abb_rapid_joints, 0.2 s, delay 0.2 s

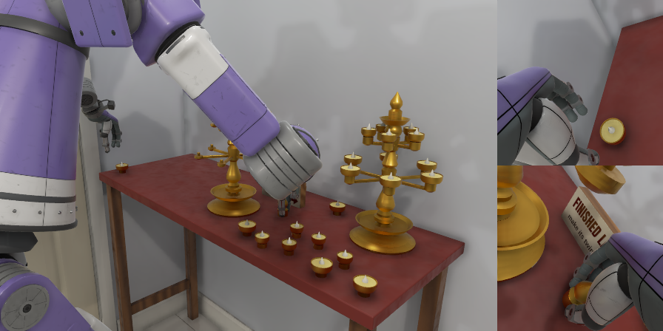R joints 36 41 -34 94 35 -48 12, 493 -221 18, 0 1 -100, 95 32 0, 18, tips 16 29 124, 24 63 125, 6 61 125, -10 40 62. L joints 44 66 -41 96 31 -52 61, 506 426 99, 4 2 -100, -92 -40 -4, 46, tips 15 -16 125, 24 -78 125, 6 -77 125, -10 -40 66. Torso joints 465. Base. Camera -406 -649 431, 82 49 -29, 51 -86 1
T_ROB_R: MoveAbsJ [36.2,41.1,-33.6,94.4,35.0,-48.1,12.2], vmax, fine, tool0;
T_ROB_R: g_MoveTo 17.7;
T_ROB_R: Set_thumb [15.7,29.5,124.0];
T_ROB_R: Set_index [24.1,63.0,125.0];
T_ROB_R: Set_middle [6.0,61.4,125.0];
T_ROB_R: Set_ring [-10.2,40.5,61.9];
T_ROB_L: MoveAbsJ [44.2,66.2,-40.9,95.6,31.1,-51.8,60.5], vmax, fine, tool0;
T_ROB_L: g_MoveTo 46.1;
T_ROB_L: Set_thumb [15.0,-16.4,124.7];
T_ROB_L: Set_index [24.1,-77.7,125.4];
T_ROB_L: Set_middle [6.5,-77.2,125.4];
T_ROB_L: Set_ring [-9.9,-40.4,66.0];
Set_torso [464.7];
Set_base [0.0,0.0,0.0];

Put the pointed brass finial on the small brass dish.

T_ROB_R: MoveAbsJ [36.4,42.1,-33.0,96.7,35.4,-50.0,13.0], vmax, fine, tool0;
T_ROB_R: g_MoveTo 2.8;
T_ROB_R: Set_thumb [17.7,52.0,116.5];
T_ROB_R: Set_index [21.9,52.5,121.5];
T_ROB_R: Set_middle [5.3,49.5,120.2];
T_ROB_R: Set_ring [-10.2,41.6,58.3];
T_ROB_L: Set_thumb [15.1,-16.5,124.7];
T_ROB_L: Set_index [24.1,-78.0,125.7];
T_ROB_L: Set_middle [6.0,-77.6,125.4];
T_ROB_L: Set_ring [-9.8,-40.3,65.5];
